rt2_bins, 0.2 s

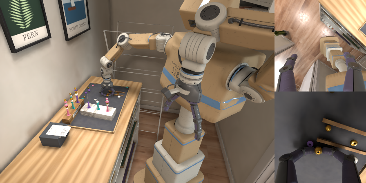R 290 -589 7, 0 0 -100, -92 39 0, 16, tips 0 -21 130, 0 12 131. L 334 236 441, 0 0 -100, 0 -100 0, 126, tips 0 75 146, 0 -74 147. Base. Camera 662 516 806, -42 -72 -54, -87 49 4

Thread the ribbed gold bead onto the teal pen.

0 128 129 136 128 128 126 253 128 128 128 128 128 128 128 128 128 128 128 128 0 128 128 128 128 128 128 128 128 128
